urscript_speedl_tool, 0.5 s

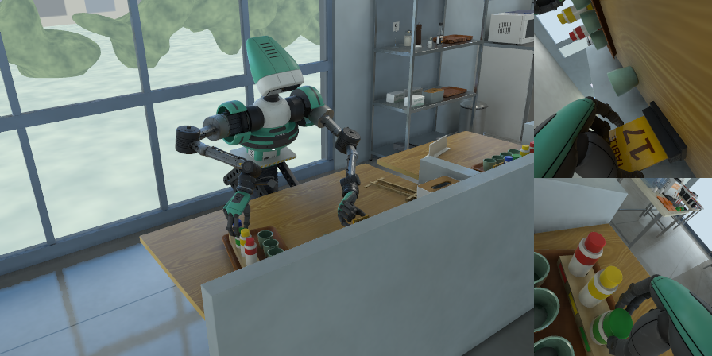R -138 825 1481, 0 100 1, -58 0 -81, 34, tips 15 21 124, 24 70 125, 6 70 125, -10 43 56, -22 41 51. L 285 844 1521, 48 31 -83, 87 -1 50, 45, tips 15 -5 124, 15 -86 125, 6 -45 63, -10 -43 56, -22 -42 51. Base. Camera 913, -2 39 92, 100 6 0

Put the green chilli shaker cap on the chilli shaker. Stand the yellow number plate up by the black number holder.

speedl(in_tool([-0.001, 0.001, 0.002, 0.00, 0.00, 0.00]), a=5) # right
rq_move(147) # right
set_thumb([-0.002, -0.030, 0.005]) # right
set_index([0.002, 0.021, 0.002]) # right
set_middle([0.000, 0.019, 0.004]) # right
set_ring([0.000, 0.000, 0.000]) # right
set_little([0.000, 0.000, 0.000]) # right
speedl(in_tool([0.001, 0.000, 0.001, 0.00, 0.00, 0.00]), a=5) # left
rq_move(122) # left
set_thumb([0.002, 0.020, 0.000]) # left
set_index([-0.003, -0.020, 0.000]) # left
set_middle([0.000, 0.000, 0.000]) # left
set_ring([0.000, 0.000, 0.000]) # left
set_little([0.000, 0.000, 0.000]) # left
set_base([0.000, 0.000, 0.000])
